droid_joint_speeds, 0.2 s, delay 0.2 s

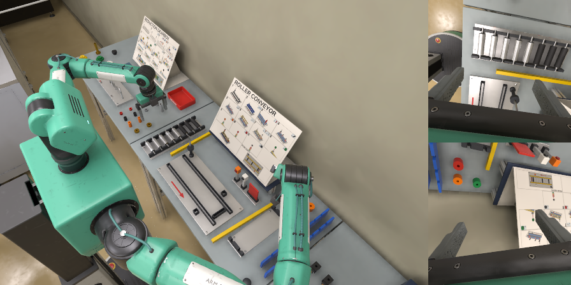R joints 92 65 -89 108 88 -59 21, 634 -299 307, 43 33 -84, -42 90 14, 110. L joints 77 75 -78 127 86 -91 140, 441 358 238, 1 0 -100, 100 -2 1, 110. Torso joints 766. Base. Camera 79 -618 1217, 37 52 -77, 80 -60 -1

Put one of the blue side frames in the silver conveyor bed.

[-0.20, 0.05, 0.16, -0.12, 0.00, -0.62, 0.30, 0.00, -0.14, -0.01, 0.12, 0.00, -0.04, -0.01, 0.00, 0.00, 0.011, 0.000, 0.000, 0.00]
